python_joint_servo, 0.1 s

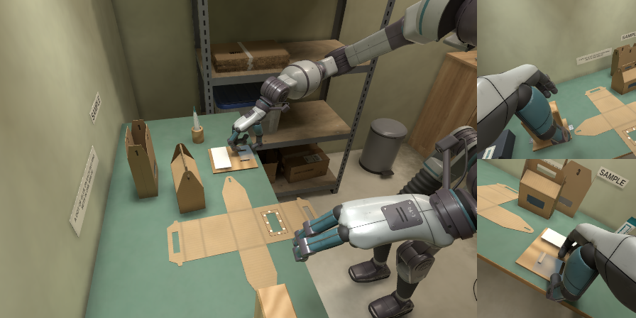R joints 37 53 -32 109 38 -52 37, 678 -281 22, 7 18 -98, 99 9 8, 25, tips 24 27 133, 25 89 135, 9 54 92. L joints 37 60 -8 120 56 -63 40, 679 341 282, 21 -33 -92, -98 -4 -21, 90, tips 21 -3 153, 30 -113 155, 6 -113 154. Torso joints 503. Base. Camera 895 598 697, -16 -77 -62, -98 21 0
right.servo_j([0.647, 0.917, -0.564, 1.900, 0.671, -0.903, 0.644])
right.gripper.move(0.025)
right.move_thumb(0.024, 0.027, 0.133)
right.move_index(0.025, 0.089, 0.135)
right.move_middle(0.009, 0.054, 0.092)
left.servo_j([0.649, 1.039, -0.131, 2.097, 0.982, -1.101, 0.692])
left.gripper.move(0.090)
left.move_thumb(0.021, -0.003, 0.153)
left.move_index(0.030, -0.113, 0.155)
left.move_middle(0.006, -0.113, 0.154)
torso.move(0.503)
base.move(0.000, 0.000, 0.000)

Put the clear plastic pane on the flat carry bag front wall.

right.servo_j([0.634, 0.915, -0.560, 1.903, 0.651, -0.885, 0.650])
right.gripper.move(0.028)
right.move_thumb(0.024, 0.024, 0.133)
right.move_index(0.024, 0.092, 0.135)
right.move_middle(0.009, 0.054, 0.093)
left.servo_j([0.650, 1.038, -0.132, 2.097, 0.981, -1.102, 0.692])
left.move_index(0.030, -0.114, 0.155)
